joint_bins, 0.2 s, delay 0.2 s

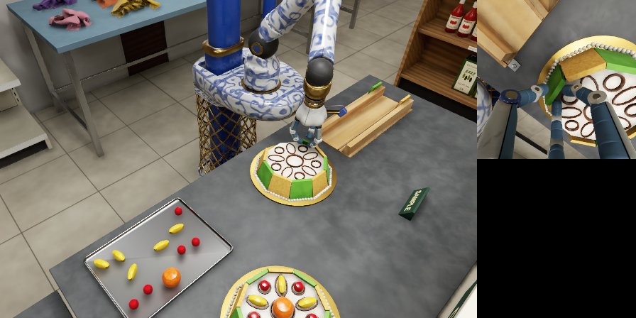R joints -18 32 -56 109 32 60 21, 431 -171 922, -5 6 -100, 28 -96 -7, 25, tips 0 -23 147, 16 9 146, -16 10 147. Torso joints 495. Base. Camera 931 -932 1675, -53 49 -69, 68 74 1

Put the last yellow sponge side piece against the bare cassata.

124 123 124 123 122 136 133 52 128 126 128 130 130 128 126 129 128 128 128 128 128
